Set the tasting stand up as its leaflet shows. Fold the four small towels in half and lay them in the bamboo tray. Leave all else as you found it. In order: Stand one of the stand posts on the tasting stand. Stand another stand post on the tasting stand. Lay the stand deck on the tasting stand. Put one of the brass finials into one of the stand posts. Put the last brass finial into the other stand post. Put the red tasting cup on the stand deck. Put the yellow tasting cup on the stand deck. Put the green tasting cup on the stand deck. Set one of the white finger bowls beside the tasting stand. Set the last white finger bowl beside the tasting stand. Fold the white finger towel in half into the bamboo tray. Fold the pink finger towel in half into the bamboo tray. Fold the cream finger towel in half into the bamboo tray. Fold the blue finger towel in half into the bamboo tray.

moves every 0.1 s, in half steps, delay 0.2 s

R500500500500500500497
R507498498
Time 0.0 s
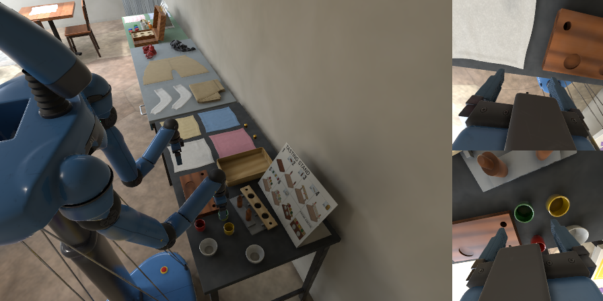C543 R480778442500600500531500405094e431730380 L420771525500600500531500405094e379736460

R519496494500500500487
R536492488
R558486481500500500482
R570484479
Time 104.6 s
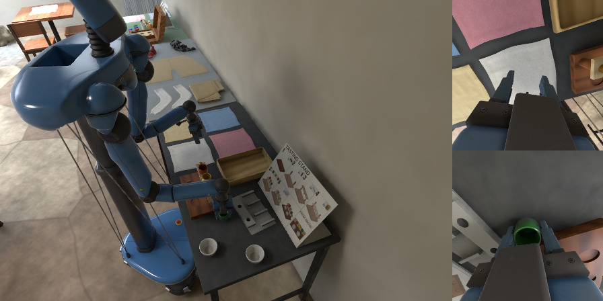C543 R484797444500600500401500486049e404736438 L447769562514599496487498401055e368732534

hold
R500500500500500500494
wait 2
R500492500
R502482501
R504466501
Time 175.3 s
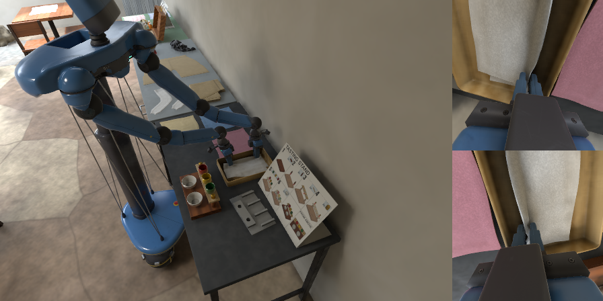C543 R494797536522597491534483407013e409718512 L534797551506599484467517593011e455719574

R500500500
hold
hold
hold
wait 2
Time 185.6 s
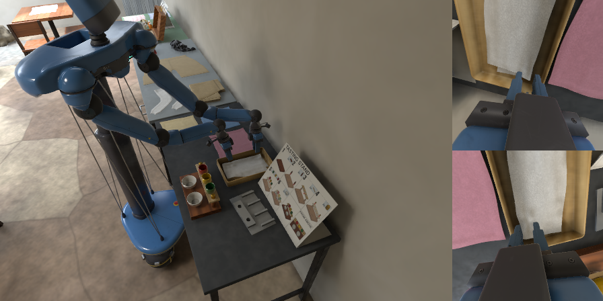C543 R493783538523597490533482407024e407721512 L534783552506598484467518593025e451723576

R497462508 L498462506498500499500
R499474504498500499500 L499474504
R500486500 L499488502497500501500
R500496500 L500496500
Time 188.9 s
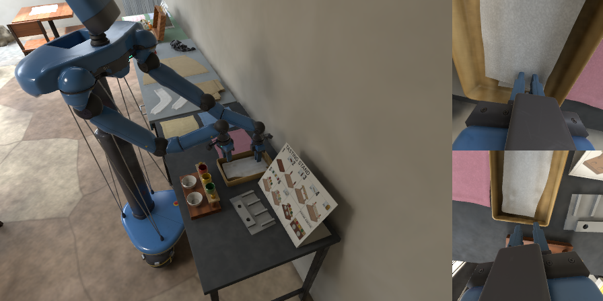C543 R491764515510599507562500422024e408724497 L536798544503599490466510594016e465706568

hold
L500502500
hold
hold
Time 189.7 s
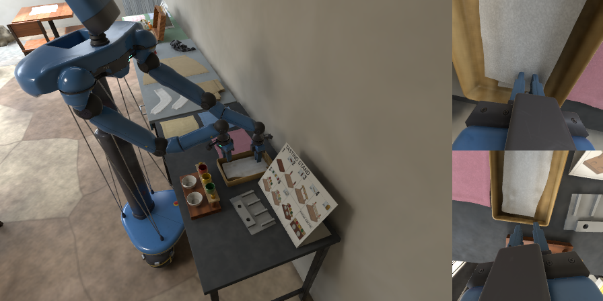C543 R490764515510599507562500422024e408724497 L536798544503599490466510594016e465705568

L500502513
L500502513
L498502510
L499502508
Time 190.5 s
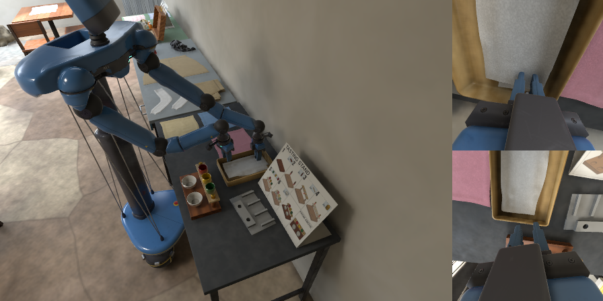C543 R490764515510599507562500422024e408724497 L536798547503599490466510594016e463708570

hold
L498502499
L497502497
L496502494
L495502490
L496500488
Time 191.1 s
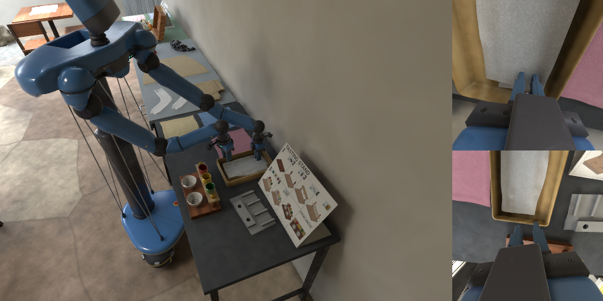C543 R490764515510599507562500422024e408724497 L536798547503599490466510594016e463709570

L498496489
L499488491498500499500
L498478495
L497468503498500499500
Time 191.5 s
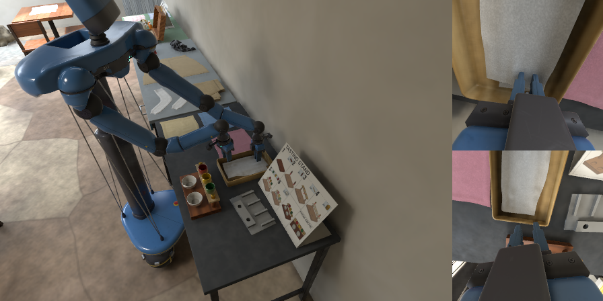C543 R491764515510599507562500422024e408724497 L536797545503599490466511594016e461710569

L495458509496500499500
L491448514
L487444517498500499500
L487442519498500499500
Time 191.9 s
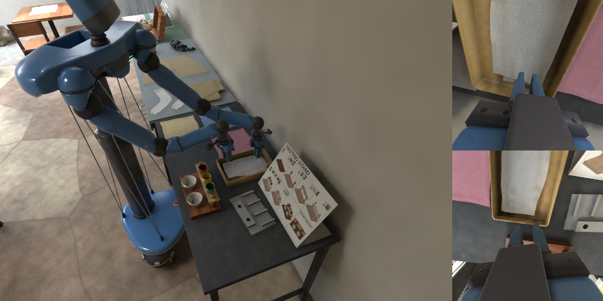C543 R491764515510599507562500422024e408724497 L535788546504599488466513593016e455718571

L487444519497498501503
L486452516499494502500
L483462511501488503507
L481474506503480503500
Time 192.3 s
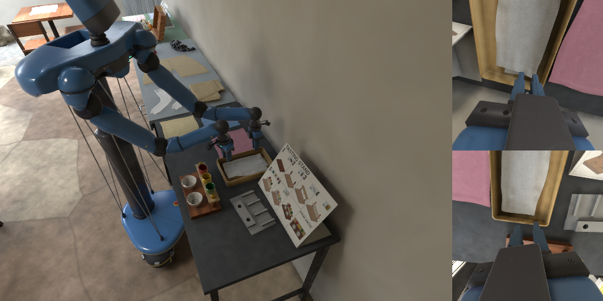C543 R491764515510599507562500422024e408724497 L532776550505599487464514592019e451723574

L478482501505474504504
L477486498505472504500
L477488500505472504504
L477486500507472505500
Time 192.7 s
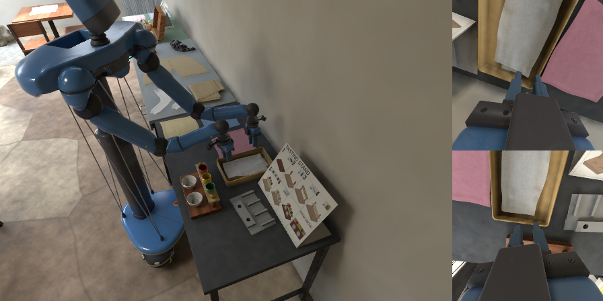C543 R491764515510599507562500422024e408724497 L527771551505599490448511584027e447726574

L477486500506472507504
L477488500504472506500
L477486500505472504504
L477486500505472504500
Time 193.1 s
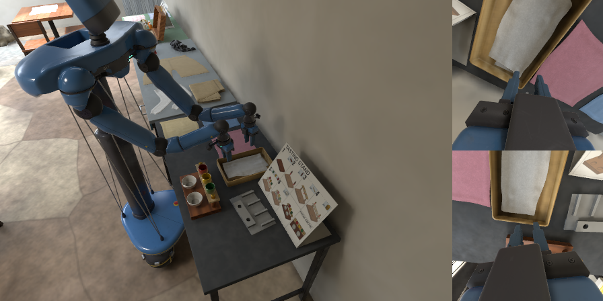C543 R491764515510599507562500422024e408724497 L522768551503600495430505571035e445727573

L479488499505474504500
L484490498505482504500
L489494500503490503500
L496498501500494500500
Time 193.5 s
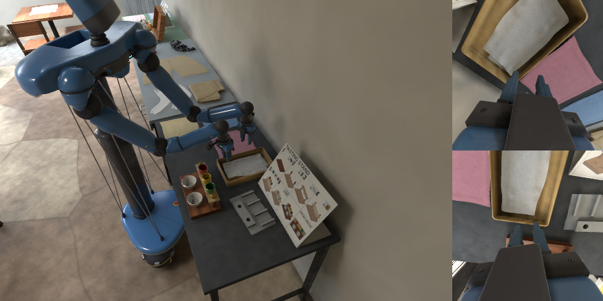C543 R490764515510599507562500422024e408724497 L517766550500600500418500557039e443728572

L498500499500498500500
hold
hold
hold
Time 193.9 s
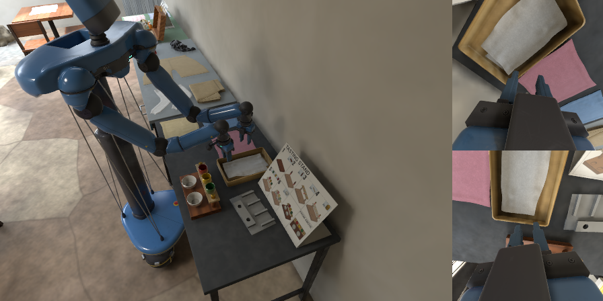C543 R491764515510599507562500422024e408724497 L517765550500600500416500555039e443729571

B501499506
B503496517
B504494530
L500500500 B506492541
B508490550
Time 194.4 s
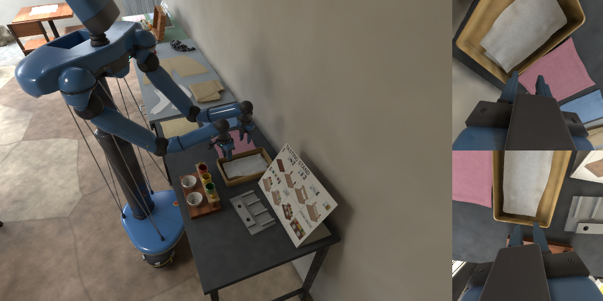C543 R492764519509599508565500424024e411724499 L517765555500600500414500552039e442729574

B509488559
B510487566
B511486571
B511486574
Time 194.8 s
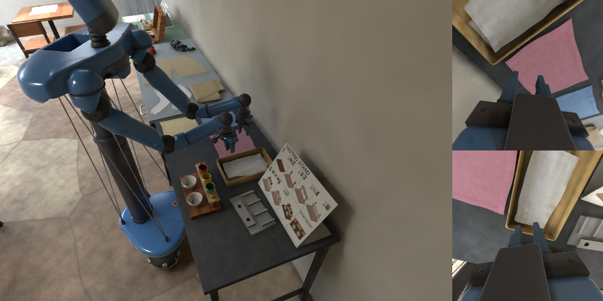C543 R496764537508599509577500436024e420724504 L514765577500600500407500537039e437729584

B511486575
B511486573
B511487570
B510488565
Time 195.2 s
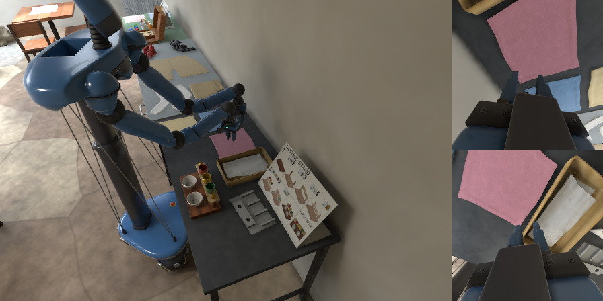C543 R496764562506599511589500455024e430724513 L505765605500600500401500515039e428729595

B509489557
B507490548
B505492538
B504495527
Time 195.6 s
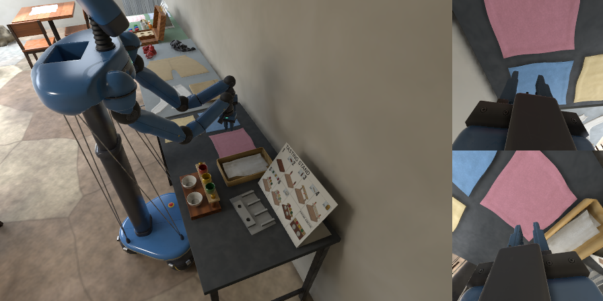C543 R492764583503599512596500473024e436724521 L493766627500600500400500495039e420729602

B502497515
hold
hold
hold
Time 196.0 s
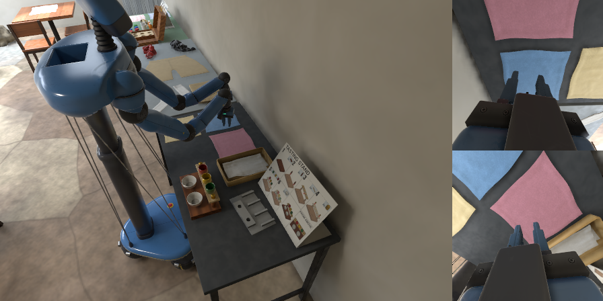C543 R490764591503599512598500480024e438724524 L487766635500600500401500488039e417729603

hold
hold
hold
hold
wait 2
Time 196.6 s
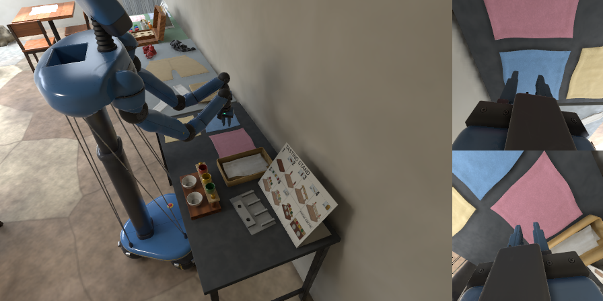C543 R490764591503599512598500480024e438724524 L487765634500600500401500488039e417729603

R506502489500504500500
R515504478500512500500
R525508462499520502500
R534512448497526501497
R539514440497528501500
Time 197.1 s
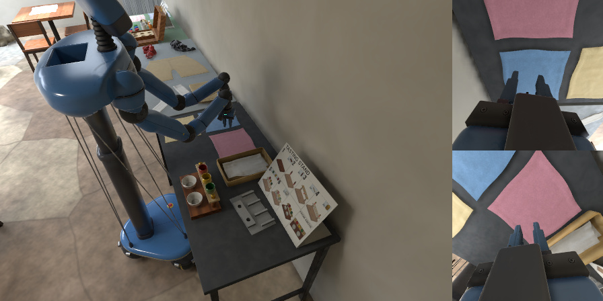C543 R493765586503599511596500471024e438725522 L487765635500600500401500488039e417729603

R540514438499530502500
R542514439499532502500
R542514439497530501497
R540514438498530499500
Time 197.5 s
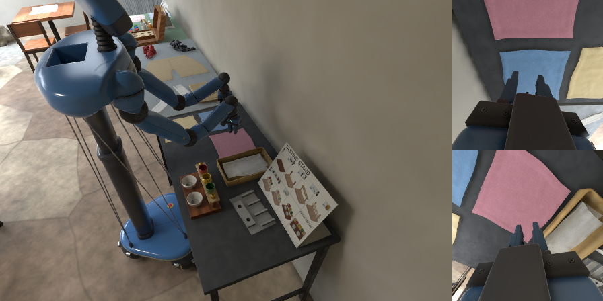C543 R502768572504599510586501450021e441727515 L487765634500600500401500488039e417729603

R540514438498532499500
R540514438497532501500
R539514440497530501497
R541514440497530501500
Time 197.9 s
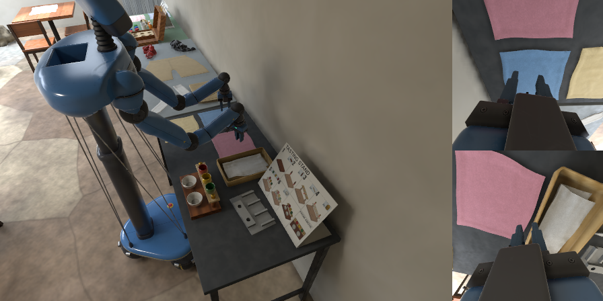C543 R511772558505600507572501430020e444728509 L487765634500600500401500488039e417729603

R542512439497530501500
R540512438497530501500
R540514438500530500500
R539514440500530500500
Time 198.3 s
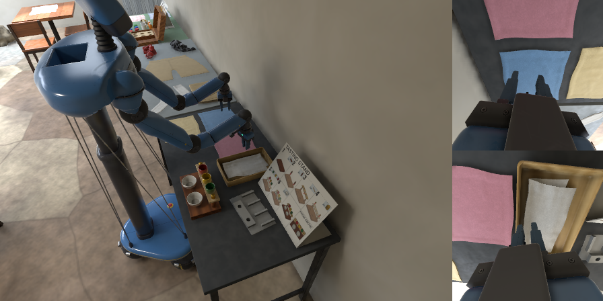C543 R520775545505600504553500415017e448728505 L487765634500600500401500488039e417729603

R538516444497526501497
R534522453497518501500
R530528460500512500500
R528532465
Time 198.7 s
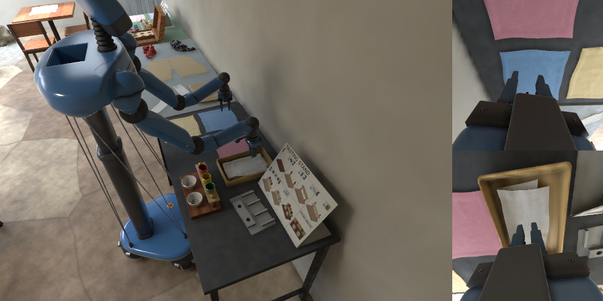C543 R529779532505600502536500407017e452726500 L487765634500600500401500488039e417729603

R526536471
R525536473
R522534474
R519532477
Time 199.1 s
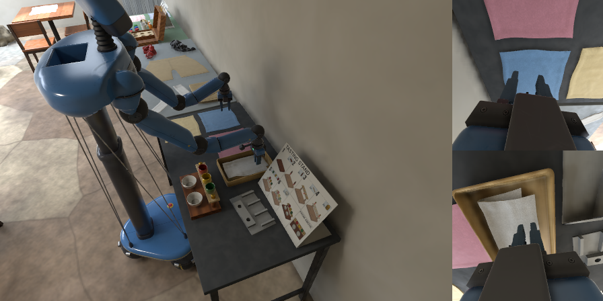C543 R535787525505600502534500406014e457723498 L487765634500600500401500488039e417729603

R514530486498500499500
R505528491
R501524498500500500500
R500518500
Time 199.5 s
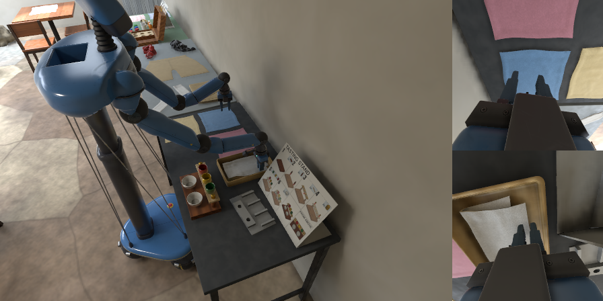C543 R538795522505600502534500406014e460720497 L487765634500600500401500488039e417729603

R500514500
R500512500
R500508500
R500506500
